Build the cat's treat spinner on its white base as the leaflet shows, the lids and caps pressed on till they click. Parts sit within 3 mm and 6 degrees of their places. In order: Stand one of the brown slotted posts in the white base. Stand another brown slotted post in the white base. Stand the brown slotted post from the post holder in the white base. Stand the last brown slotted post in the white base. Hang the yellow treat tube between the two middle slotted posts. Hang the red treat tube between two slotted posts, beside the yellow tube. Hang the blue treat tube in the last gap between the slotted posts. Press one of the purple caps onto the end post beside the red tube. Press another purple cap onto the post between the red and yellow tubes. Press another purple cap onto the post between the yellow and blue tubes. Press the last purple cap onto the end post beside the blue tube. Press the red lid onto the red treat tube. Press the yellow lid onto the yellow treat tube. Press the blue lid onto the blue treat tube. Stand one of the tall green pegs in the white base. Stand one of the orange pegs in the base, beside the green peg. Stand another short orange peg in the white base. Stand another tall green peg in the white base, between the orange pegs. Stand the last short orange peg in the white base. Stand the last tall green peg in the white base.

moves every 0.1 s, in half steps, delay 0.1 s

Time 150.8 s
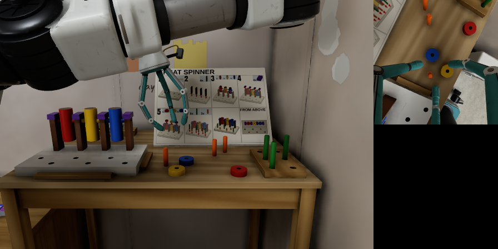C514 R496543414524597500495502400058t500465699i530517700m469517700e544482351

R616540459502504518500
R614542459502504518500
R610542460500504518500e483586381
R604542463500502516500e479550400
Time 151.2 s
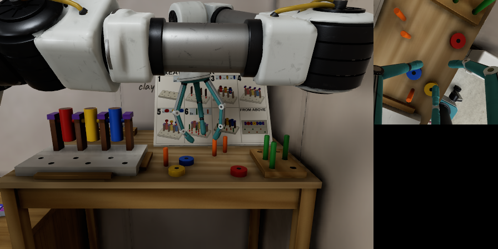C514 R514549408513599501493501400058t500465699i530517700m469517700e545499332

R591540468500502514500e480522421
R574536473501502510500e484506439
R549532480501502508500
R528528490
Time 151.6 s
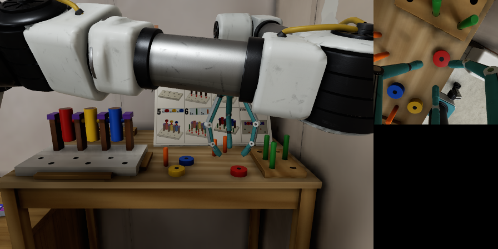C514 R532558402502600500492500400058t500465699i530517700m469517700e541506315

R511518493
R502508498500500500500
hold
hold
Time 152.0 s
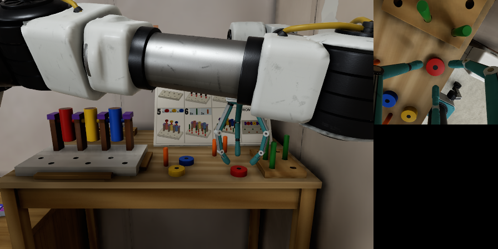C514 R535562401500600500491500400058t500465699i530517700m469517700e541506314

hold
R498510500
R498524500
R498534500
R498532498
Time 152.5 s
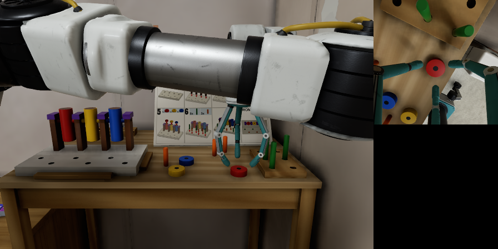C514 R535564401500600500491500400058t500465699i530517700m469517700e541506313

R498526498
R498516498
R498508500
hold
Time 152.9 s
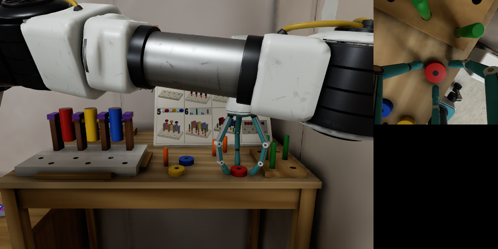C514 R535569401500600500491500400058t500465699i530517700m469517700e541506313

hold
hold
Rt500503500i497498500m503499500
Rt500508500i492495500m508496500
Rt500501500i497499499m502499499
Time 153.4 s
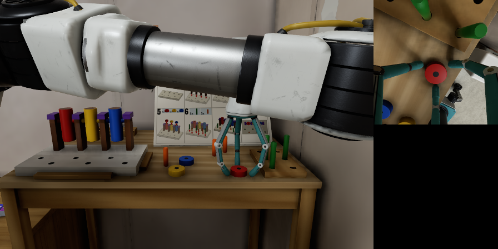C514 R535570401500600500491500400054t500466699i529516700m471517700e541506313

Rt500507498i490495497m509494497
Rt500502500i497499500m502499500
Rt500504501i497498501m503498501
Rt500503500i496497500m504498500
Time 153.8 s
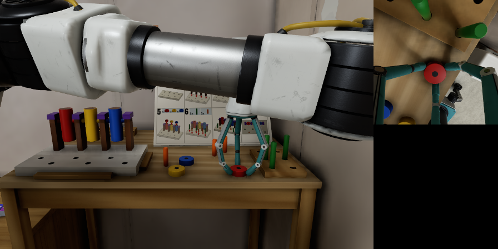C514 R535570401500600500491500400042t500472700i523513700m476514699e541506313

Rt500511497i485491495m515491495
Rt500519493i475485489m525486490
Rt500520493i474485489m526485490
hold
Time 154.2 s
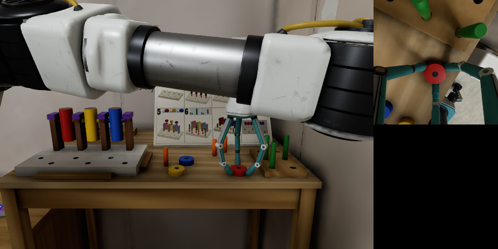C514 R535570401500600500491500400038t500474698i520513699m478513698e541506313

hold
R498488498t500518495i475484490
R496478497
R494468499
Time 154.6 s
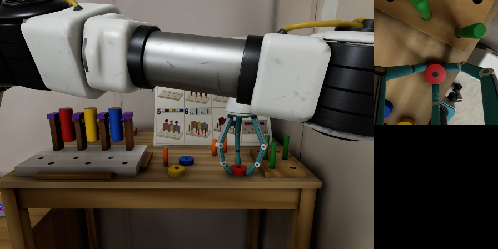C514 R535569401500600500491500400038t500474698i520513699m478513698e541506313

R492460501e501502506
R486452502498500500500e504502513
R477446505
R463442507
